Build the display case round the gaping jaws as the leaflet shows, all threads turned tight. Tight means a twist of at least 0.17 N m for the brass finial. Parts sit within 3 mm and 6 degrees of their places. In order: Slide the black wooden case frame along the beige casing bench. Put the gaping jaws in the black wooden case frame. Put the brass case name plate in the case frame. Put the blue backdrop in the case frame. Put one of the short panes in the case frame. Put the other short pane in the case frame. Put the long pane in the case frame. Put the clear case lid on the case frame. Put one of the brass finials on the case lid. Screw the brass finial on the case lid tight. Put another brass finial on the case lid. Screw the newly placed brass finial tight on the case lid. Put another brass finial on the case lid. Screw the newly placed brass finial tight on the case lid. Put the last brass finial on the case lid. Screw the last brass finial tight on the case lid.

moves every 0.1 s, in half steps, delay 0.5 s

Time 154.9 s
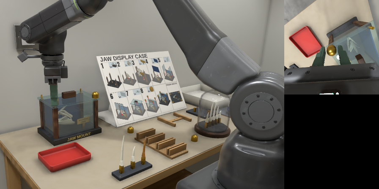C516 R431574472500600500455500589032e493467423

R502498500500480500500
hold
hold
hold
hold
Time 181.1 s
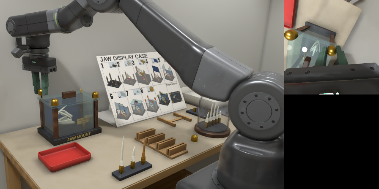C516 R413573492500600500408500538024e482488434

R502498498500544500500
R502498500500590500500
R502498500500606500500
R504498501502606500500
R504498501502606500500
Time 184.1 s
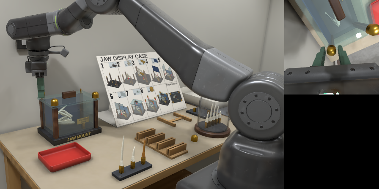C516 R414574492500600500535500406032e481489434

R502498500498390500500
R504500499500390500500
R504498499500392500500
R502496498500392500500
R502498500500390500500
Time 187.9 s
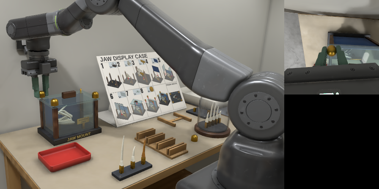C516 R413575492500600500579500562024e481489434

R503498496502610500500
R502498498500610502500
R502498498500610502500
R502498498502602502510
R502498498502562502508
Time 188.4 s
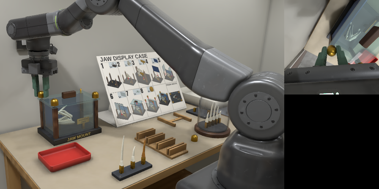C516 R414575492501600501593500463024e481489434

R500498498500522500500
hold
R502498498500492500500
R504498501500456500500
R502498500500416500500
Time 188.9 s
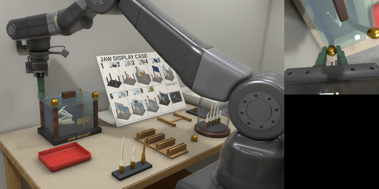C516 R414575492500600501529500404024e482489434

R502498500500400500500
R502498498500398500500
R504498499500396500500
R502498498498396500500
R502498500498398500500
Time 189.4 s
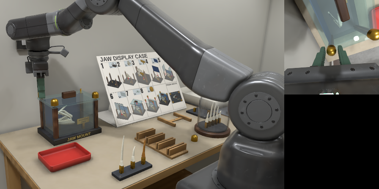C516 R414575492501600500557500418032e481489434

R502498500500398500500
R504498501500396500500
R502498498500396500500
R502498498500398500500
R502498498500398498500
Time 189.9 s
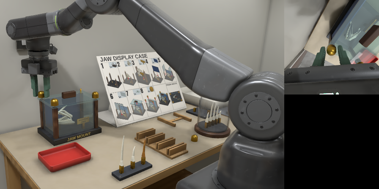C516 R413575492500600500600500492032e481489434

R504498501500396498500
R502498500500396500500
R502498500498398500500
R502498498498398500500
R502498498500396500500
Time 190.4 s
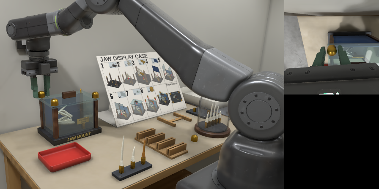C516 R414575492500600501554499584032e481489434

R504496501500396500500
R504498501500398500500
R502500500500406500486
R502498498500440500500
hold
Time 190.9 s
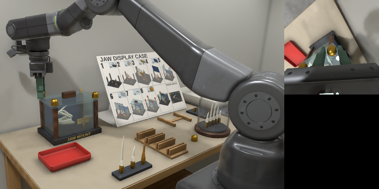C516 R413575492500600500460500592032e481489434

hold
hold
hold
hold
R502498500500500500492
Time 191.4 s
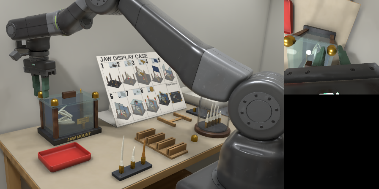C516 R414575492500600500412500548032e481489434

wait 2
R502498498500544500500
R502498498500586500500
R504498499502600500500
R504498499502602500500
R504498499500604500500
R504498499500604502500
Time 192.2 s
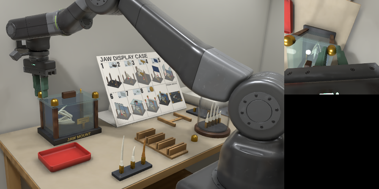C516 R414575492500600500420500560024e481489434

R504498499502604502500
R504498499502604500500
R504498499500602500500
R502498498500602500500
R502498498500604500500
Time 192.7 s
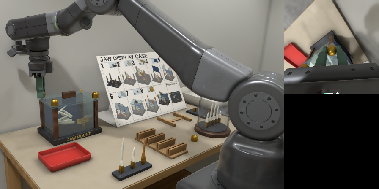C516 R413575492500600500504500600024e481489434

R502498498500604500500
R502498498500602500500
R502498498502602500500
R502498498502604500500
R502498498500604502500
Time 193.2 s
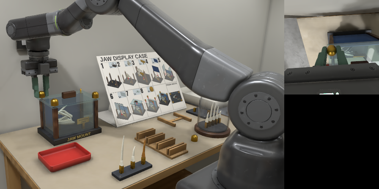C516 R414575492500600500585500552024e481489434

R502498498500602502500
R502498498502602502500
R502498498502604502500
R502498498502596500510
R502498498500560500508
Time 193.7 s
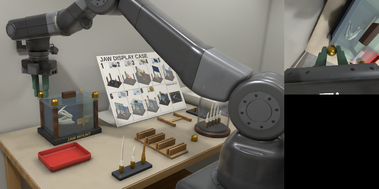C516 R414575492501600500591500458024e481489434

hold
hold
hold
hold
R502498500500494500500
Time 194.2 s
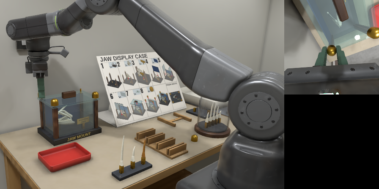C516 R414575492501600500529500404024e481489434

R502498500500458500500
R504498501500420500500
R504498501500402500500
R502498500500398500500
R502498498500398500500
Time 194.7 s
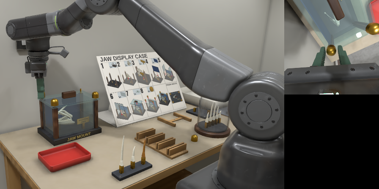C516 R413575492501600500530500405032e481489434

R502498498498400500500
R502498498498400500500
R502498500500398500500
R504498501500398500500
R504498499500400500500
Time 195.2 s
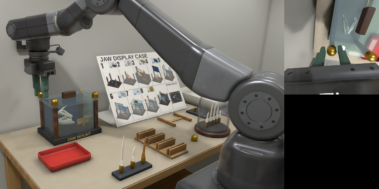C516 R414575492500600501593500462032e481489434

R502498498500400500500
R502498500500398500500
R502498500500398498500
R502498500500398498500
R502498498500398500500
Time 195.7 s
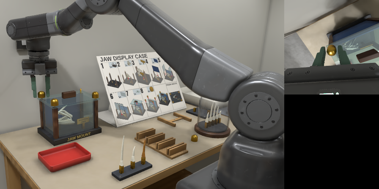C516 R414575492500600500584500554032e481489434

R504498499500400500500
R504498501500400500500
R502498500500398500500
R502498500500398498500
R502498498500406498486
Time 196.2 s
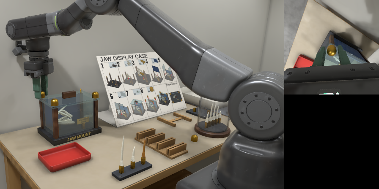C516 R413575492500600501503499600032e481489434

R502498498500442500500
hold
hold
hold
hold
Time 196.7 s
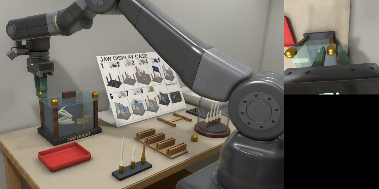C516 R414575492501600501421500561032e481489434

hold
R502498498500500500492
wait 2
R502498500500542500500
R502498500500584500500
R502498500500600500500
R502498498500602502500
R502498498500602502500
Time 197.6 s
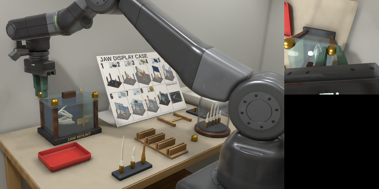C516 R414575492500600501416500555023e481489434

R502498498500600500500
R502498498500600500500
R502498498502602500500
R502498498502602502500
R502498498502602502500
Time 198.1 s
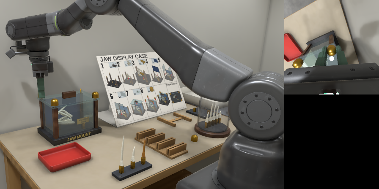C516 R414575492500600501481500598023e481489434

R502498498500602500500
R502498498500600500500
R502498498500600502500
R502498498500602502500
R502498498500602502500
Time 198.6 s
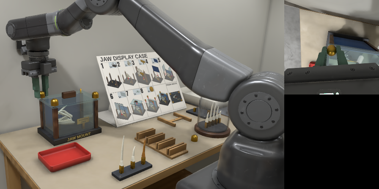C516 R414575492500600501569499572023e481489434

R502498498502602500500
R502498498502602500500
R502498498500600502500
R502498498500600502500
R502498498502594502510
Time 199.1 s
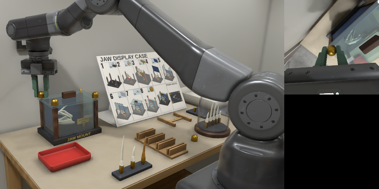C516 R414575492500600500600500494023e481489434

R502498498502560500509
hold
hold
hold
hold
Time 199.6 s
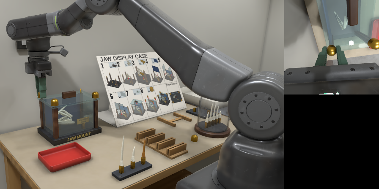C516 R414575492500600500544500410023e481489434

R502498500500492502500
R502498500500456500500
R504498501500418500500
R502500500500400500500
R504498501500396500500
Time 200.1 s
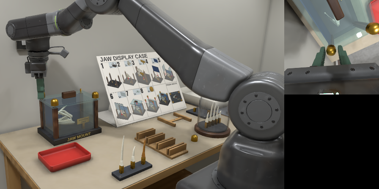C516 R414575492500600501528500404032e481489434

R502498498498396500500
R502498500498398500500
R502498500500398498500
R504498499500396500500
R502498498500396500500
